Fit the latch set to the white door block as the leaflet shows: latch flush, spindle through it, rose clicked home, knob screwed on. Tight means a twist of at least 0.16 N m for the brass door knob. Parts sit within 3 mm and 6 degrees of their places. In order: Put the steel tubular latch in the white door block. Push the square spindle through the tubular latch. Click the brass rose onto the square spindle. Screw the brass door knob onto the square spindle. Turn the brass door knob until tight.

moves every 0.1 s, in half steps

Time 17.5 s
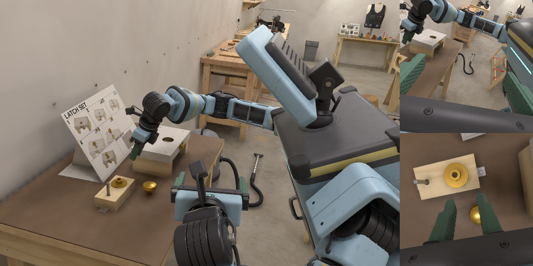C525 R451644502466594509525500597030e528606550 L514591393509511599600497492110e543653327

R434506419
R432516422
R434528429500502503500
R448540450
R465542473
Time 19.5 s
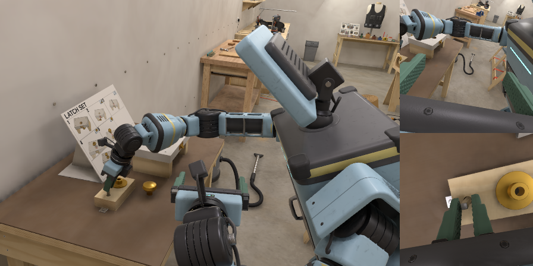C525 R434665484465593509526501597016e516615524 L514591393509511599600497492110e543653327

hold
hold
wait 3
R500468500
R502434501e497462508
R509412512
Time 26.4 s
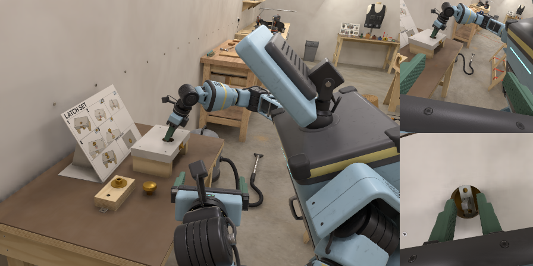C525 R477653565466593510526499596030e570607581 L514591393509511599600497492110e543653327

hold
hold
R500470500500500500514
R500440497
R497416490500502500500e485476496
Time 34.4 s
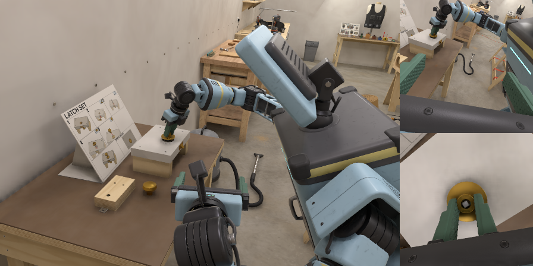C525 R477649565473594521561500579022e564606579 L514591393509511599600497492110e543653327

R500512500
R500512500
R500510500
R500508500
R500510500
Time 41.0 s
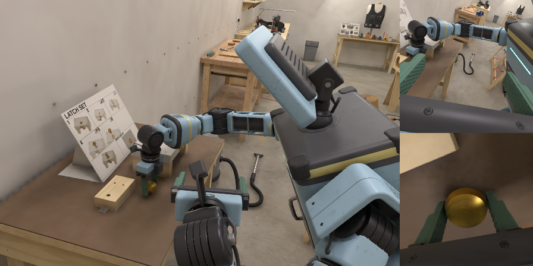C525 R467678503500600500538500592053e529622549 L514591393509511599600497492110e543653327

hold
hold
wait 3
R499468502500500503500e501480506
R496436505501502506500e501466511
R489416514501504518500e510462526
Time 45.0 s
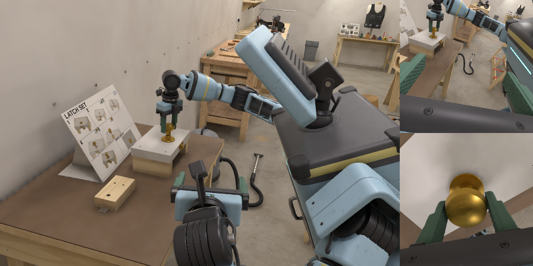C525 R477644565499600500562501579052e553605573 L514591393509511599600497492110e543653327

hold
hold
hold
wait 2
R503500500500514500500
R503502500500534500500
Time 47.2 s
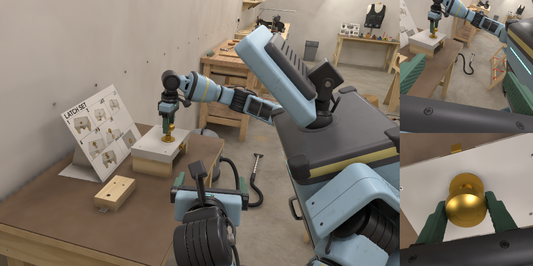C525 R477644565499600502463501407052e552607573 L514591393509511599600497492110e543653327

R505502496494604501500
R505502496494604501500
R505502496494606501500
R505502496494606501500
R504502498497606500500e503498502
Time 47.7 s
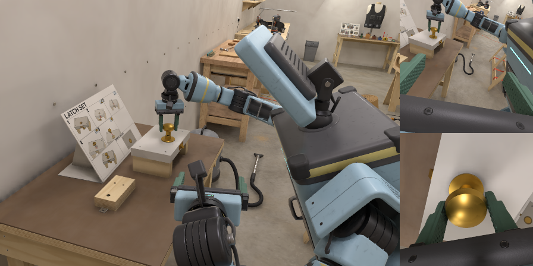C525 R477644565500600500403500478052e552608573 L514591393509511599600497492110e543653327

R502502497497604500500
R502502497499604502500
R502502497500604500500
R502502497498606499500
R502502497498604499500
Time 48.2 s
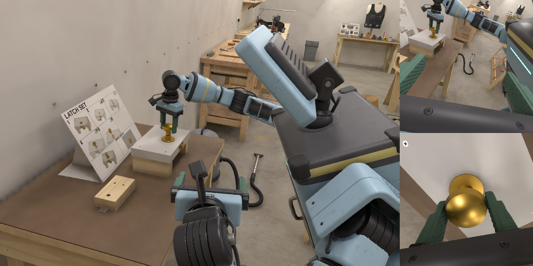C525 R477644565499600500426500567052e552609573 L514591393509511599600497492110e543653327

R502502497498598499500e502498501
R502502497498562499500
R502502497498524499500
hold
hold
R500498500500500500500
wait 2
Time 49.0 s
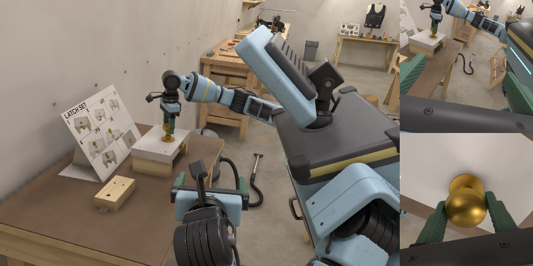C525 R477644565499600500456499590052e552608573 L514591393509511599600497492110e543653327

hold
R501500498500456500510
R502502497500412500500
R501502498500396500500
R500502500500394500500
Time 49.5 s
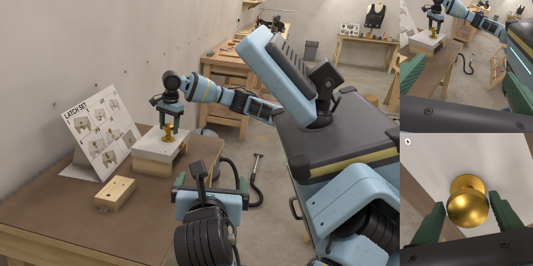C525 R477645565499600500413500549062e552609573 L514591393509511599600497492110e543653327

R500500500502394501500e503492502
R500500500502396501500
R500500500502394501500
R500502500500394500500
R500500500500396500500
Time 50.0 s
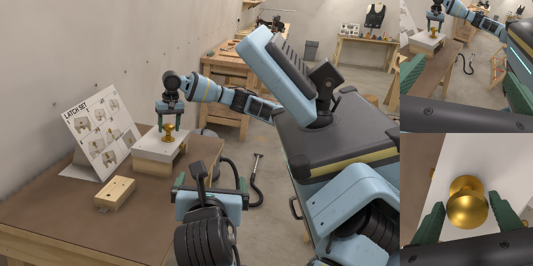C525 R477645565499600500407499463062e552608573 L514591393509511599600497492110e543653327

R500500500502396501500e503494502
R500500500502394501500
R502500501502394501500
R500500500500394500500
R500500500503396500500
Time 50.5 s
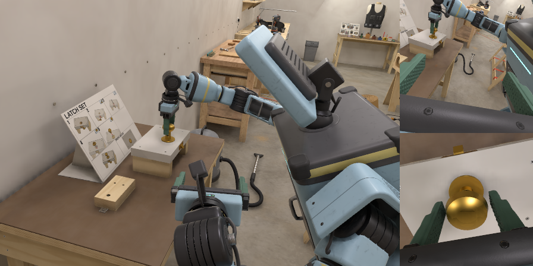C525 R477645565499600499488499401062e553607573 L514591393509511599600497492110e543653327

R500500500502394501500e497492500
R500500500502394501500
R500500500502396501500
R500500500502394501500
R500500500500394500500
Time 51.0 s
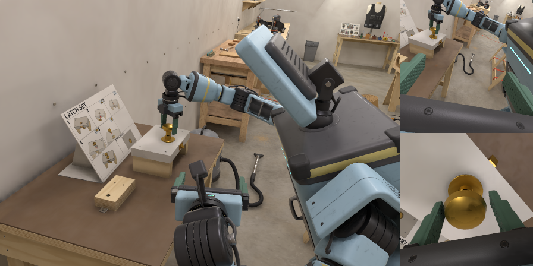C525 R477645565499600500576501435062e553607573 L514591393509511599600497492110e543653327

R500500500500394500500e500494500
R500500500502394501500
R500498500502394501500
R500500500502394501500
R500500500502394501500
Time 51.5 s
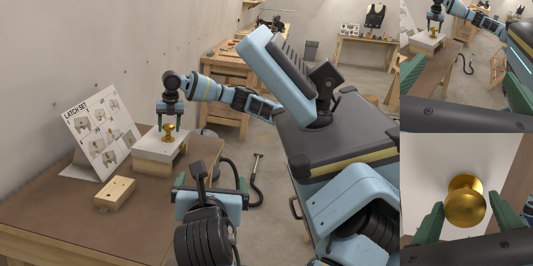C525 R477645565499600500596501527062e553606573 L514591393509511599600497492110e543653327

R500500500502394501500e502496501
R500500500502396501500
R500500500502396501500
R500500500502408501485
R500500500500480500500e502494501
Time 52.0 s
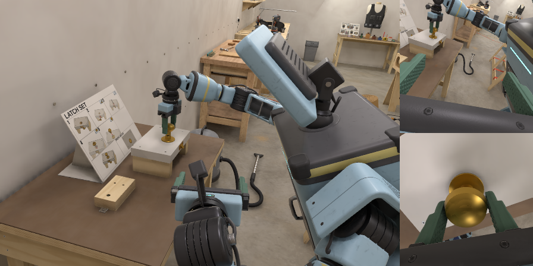C525 R478645565499600500544500590053e553606573 L514591393509511599600497492110e543653327

R500500500498560499500
R500500500498598499500
R500500500498604499494
R500500500500604500500
R502500501500606500500e502498501
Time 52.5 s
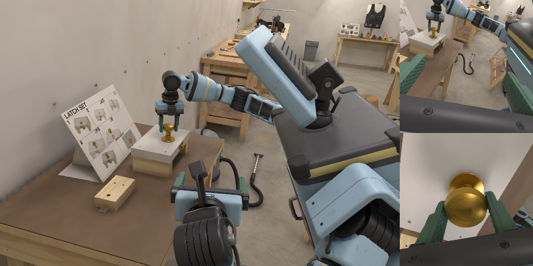C525 R477645565499600500597501525053e553606573 L514591393509511599600497492110e543653327

R502500501498606499500
R503500502498604499500
R503500502498604499500
R503500502498604499500
R504500501498604499500e502498501
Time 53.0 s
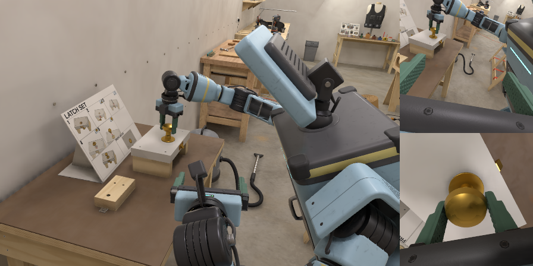C525 R477645565498600500576501434053e552607573 L514591393509511599600497492110e543653327

R506500502497606498500
R507500501497606498500
R507500501497606498500
R507500501497604498500
R508500499497604498500e502498501
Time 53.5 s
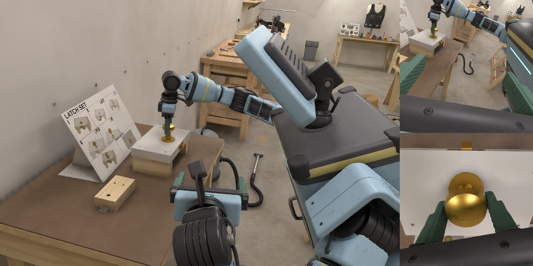C525 R477645565498600501498501400053e552607573 L513591393509511599600497492110e543653327

R507502498495604496500
R507502498494606498500
R507502498496606499500
R505500496497604500500
R506500495497604498500e506498502
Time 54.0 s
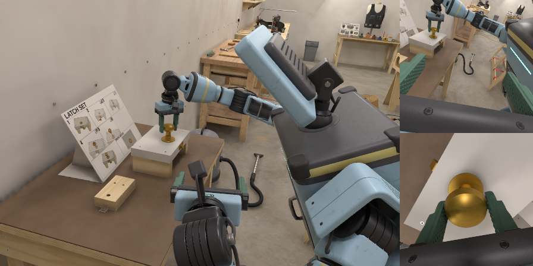C525 R477645565499600501411500453053e552608573 L514591393509511599600497492110e543653327

R506500495496604499500
R504500495497604500500
R504500495498604499500
R504500495498604499500
R504500495498604499500
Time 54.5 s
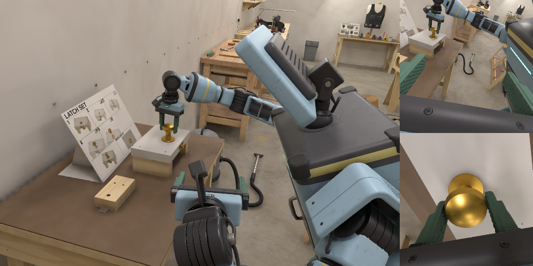C525 R477645565499600501412499547053e552608573 L514591393509511599600497492110e543653327

R504500495498604499500e500500500
R501500496498598499500
R501500496497562500500
R501500496497522500500
hold
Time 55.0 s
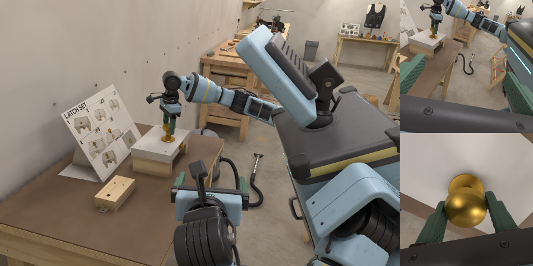C525 R477645565499600501451499587053e552609573 L514591393509511599600497492110e543653327

hold
R501500496498456499510
R501500496498412499500
R501500498500396500500e503492502
R500502500500396500500
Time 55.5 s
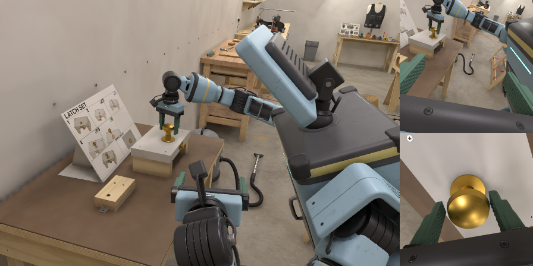C525 R478645565499600500415499553063e552608573 L514591393509511599600497492110e543653327

R499500502500394500500
R500500500500396500500
R500500500502396501500
R500500500502394501500
R500500500502396501500e503492502
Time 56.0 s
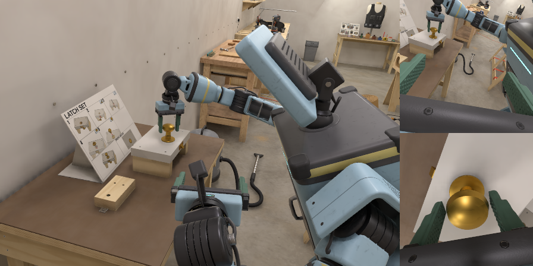C525 R477645565499600500409499459063e552608573 L514591393509511599600497492110e543653327

R500500500500396500500
R500498500500396500500
R500500500502396501500
R500500500502396501500
R500500500502396501500e502494501
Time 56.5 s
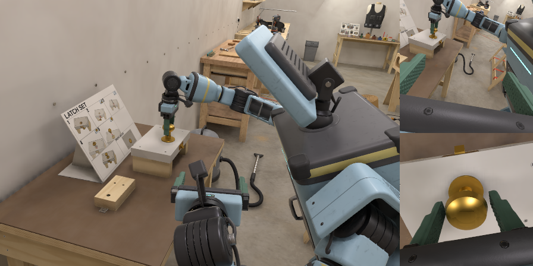C525 R477645565499600500491500400063e553607573 L514591393509511599600497492110e543653327

R500500500502394501500
R500500500502394501500
R500502500500396500500
R500500500502396501500
R500500500502396501500e503490502
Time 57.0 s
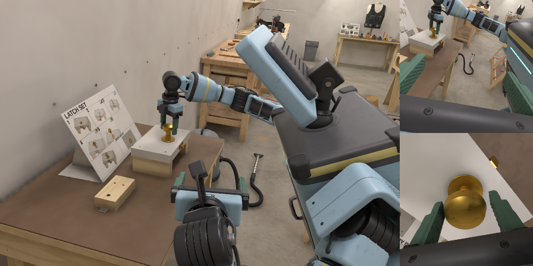C525 R477645565499600500578501437063e553607573 L514591393509511599600497492110e543653327

R500500500503396500500
R500498500502396501500
R500500500502394501500
R500500500502396501500
R500500500502396501500
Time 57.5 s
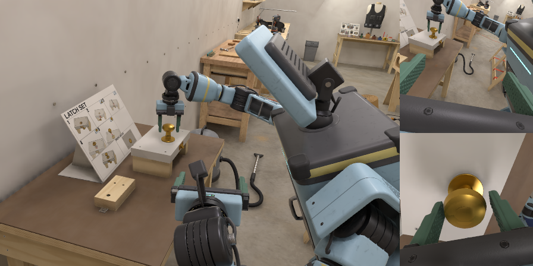C525 R477645565499600500596501528063e553606574 L514591393509511599600497492110e543653327

R500500500502396501500
R500500500502394501500e502494501
R500500500500394500500
R500500500500410500484
R500502500500482500500
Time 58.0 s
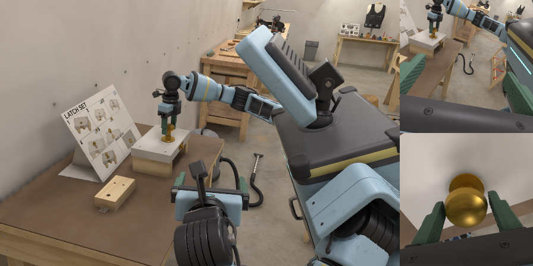C525 R477645565499600499543501590060e553605573 L514591393509511599600497492110e543653327

R500500500500558500500
R500500500500598500500e502498501
R500500500498604499500
R502500501498604499500
R502500501498606499500
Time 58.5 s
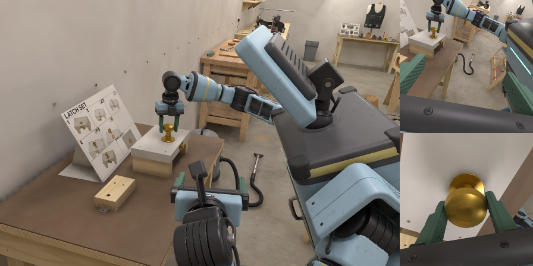C525 R477645565499600500597501526053e553606573 L514591393509511599600497492110e543653327

R502500501498606499500
R502500501500606497500e498496499
R503500502500604497500
R504500501498604499500
R504500501497604498500
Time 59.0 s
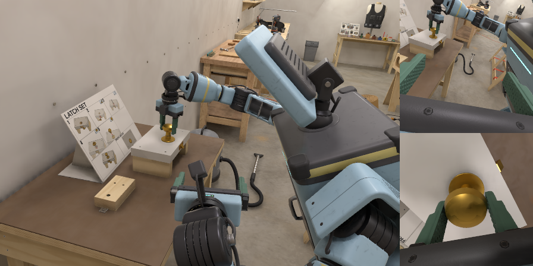C525 R477645565498600500576502435053e553606573 L514591393509511599600497492110e543653327

R504500501497604498500
R507500501497606498500
R507500501497606498500e502498501
R506500499495604496500
R507500498495604496500
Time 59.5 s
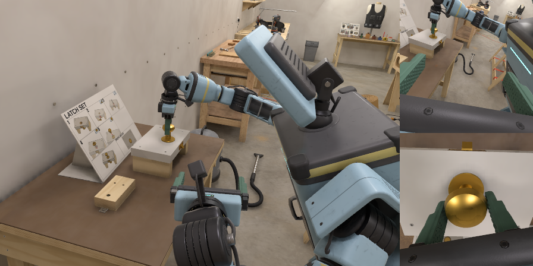C525 R477645565499600501489501401053e552607573 L514591393509511599600497492110e543653327

R507500498496606499500
R507500498496606499500e503500502
R507500498496604499500
R505500496496604499500
R505500496497604500500
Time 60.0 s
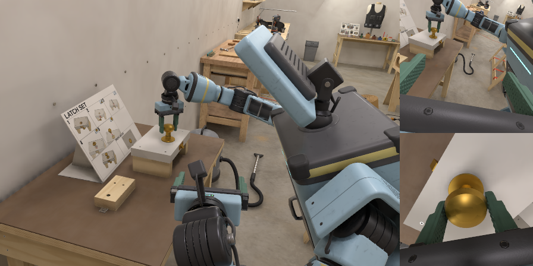C525 R477645565499600501412500453053e552608573 L514591393509511599600497492110e543653327

R505500496497604500500
R504500495497604500500e502500501
R504500495497604500500
R504500495497604500500
R504500495497606500500
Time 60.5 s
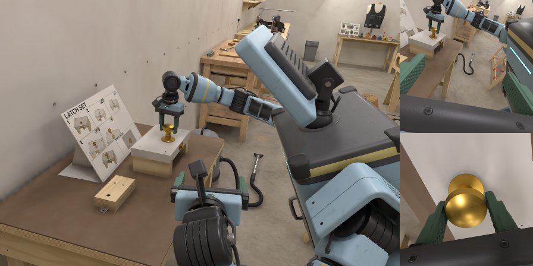C525 R477645565499600500411499546053e552608573 L514591393509511599600497492110e543653327

R502500497498604499500e500502500
R502500497498596499500
R501500496498560499500
R501500496498524499500
hold
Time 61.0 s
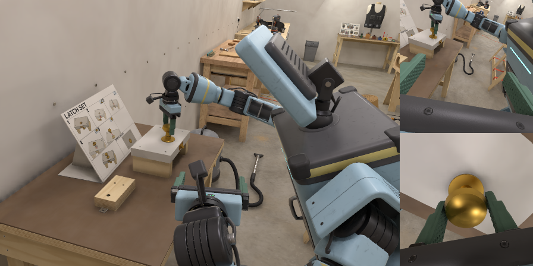C525 R477645565499600501450499587053e552609573 L514591393509511599600497492110e543653327

hold
R501500496498454499510
R501500496500412500500e502494501
R501500498500394500500
R500500500500394500500
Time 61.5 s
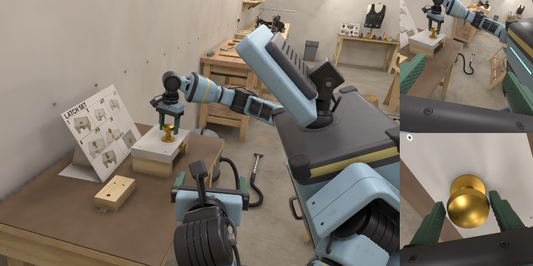C525 R478645565499600500410499543063e552608573 L514591393509511599600497492110e543653327

R500502500500396500500
R500500500500396500500
R500498500502394501500e503492502
R500500500502396501500
R500500500500396500500
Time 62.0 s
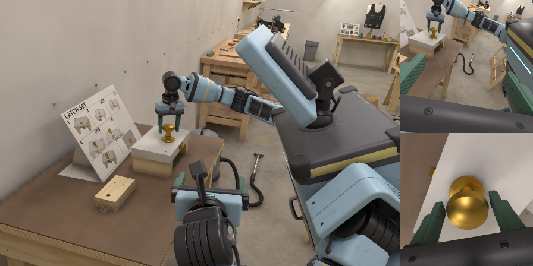C525 R478645565499600500414499450063e553608573 L514591393509511599600497492110e543653327

R500500500500396500500
R500500500502396501500
R500500500502396501500e503490502
R500500500502396501500
R499498502502396501500
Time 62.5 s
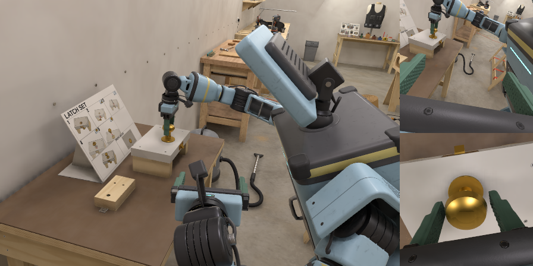C525 R477645565499600500492500400063e553606573 L514591393509511599600497492110e543653327

R500500500500394500500
R500500500500394500500
R500500500502396501500
R500500500502396501500
R500500500502396501500e502494501
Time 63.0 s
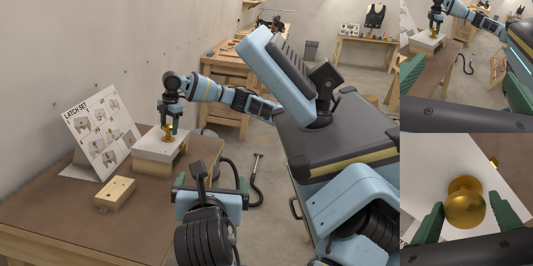C525 R477645565499600499578500437063e553607573 L514591393509511599600497492110e543653327

R500502500502396501500
R500500500502396501500
R500500500502396501500
R500500500502396501500
R500500500502396501500e503490502
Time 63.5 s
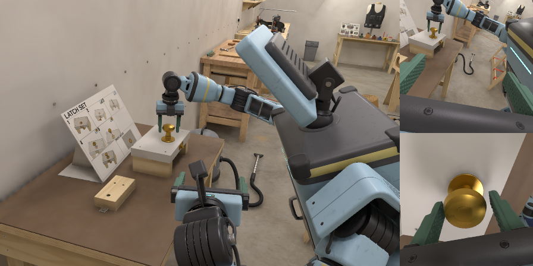C525 R478645565499600500596501528063e553606573 L514591393509511599600497492110e543653327

R500500500502394501500
R500498500502396501500
R500500500502396501500
R500500500500410500484
R500500500500480500500
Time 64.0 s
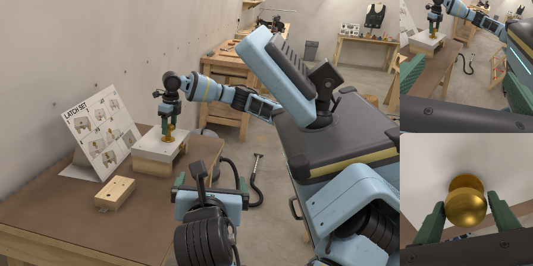C525 R478645565499600500544501590059e553606574 L514591393509511599600497492110e543653327

R500500500500558500500
R500502500500598500500e502496501
R500502500498604499500
R502502501498606499500
R502502501498604499500
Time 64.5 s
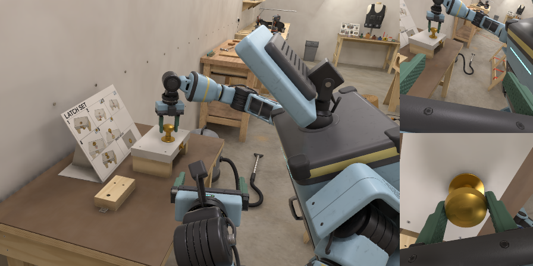C525 R477645565499600500597501526053e553606574 L514591393509511599600497492110e543653327

R502502501498604499500
R502502501498606499500
R503502502498606499500e502498501
R504502501498604499500
R504502501497604498500
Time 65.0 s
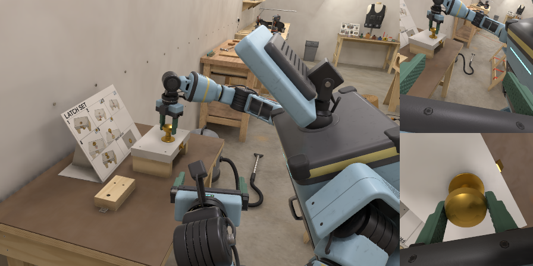C525 R477645565498600500576502435053e553606574 L514591393509511599600497492110e543653327

R506502502497604498500
R507502501498606496500
R507502501496606495500
R507502498495604496500e500498500
R507502498496604499500
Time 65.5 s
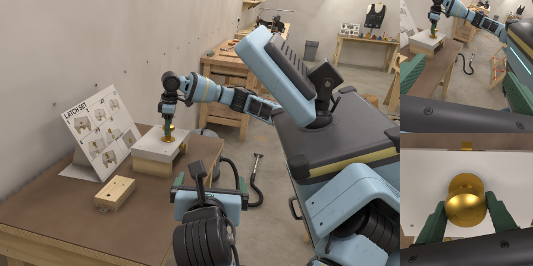C525 R477645565499600501489501401053e552607573 L513591393509511599600497492110e543653327

R507502498496604499500
R507502498496604499500
R507502498496604499500
R505502496496604499500e502500501
R505500496496604499500
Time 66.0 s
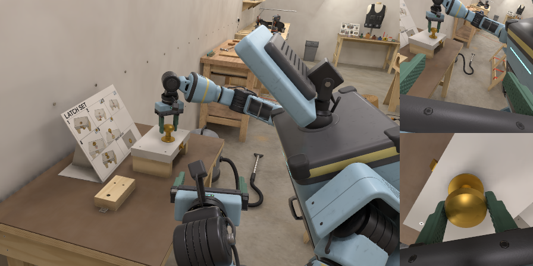C525 R477645565499600501412500453053e552608573 L514591393509511599600497492110e543653327

R505500496496604499500
R504500495497604500500
R504500495497606500500
R504500495497604500500e503500502
R504500495498604499500
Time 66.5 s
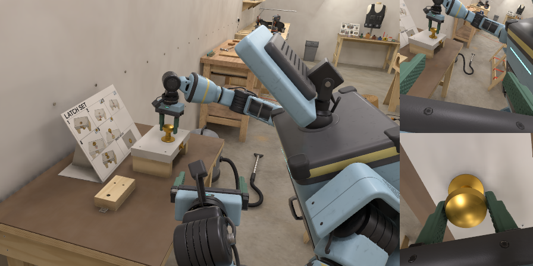C525 R477646565499600500412499547053e552608573 L514591393509511599600497492110e543653327

R502500497498604499500
R502500497498596499500
R501500496498560499500
R501500496498522499500
hold
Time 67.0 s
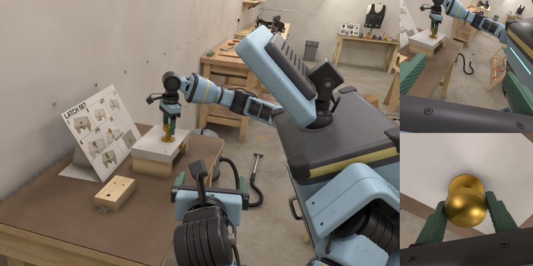C525 R477646565499600501450499586053e552609573 L514591393509511599600497492110e543653327

hold
R501500496498452499510e500494500
R501500496500406500509
R500500500500388500500
R500502500500388500500
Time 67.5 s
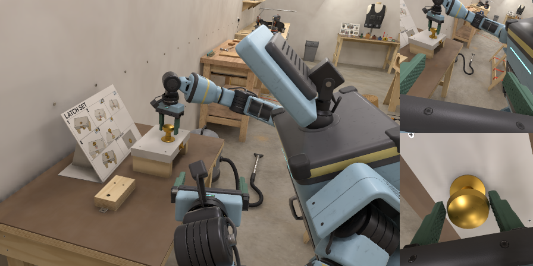C525 R478646565499600500412499548062e552609573 L514591393509511599600497492110e543653327

R500500500500388500500e502494501
R500500500502386501500
R500498500502388501500
R500500500500390500500
R500500500500388500500e502494501
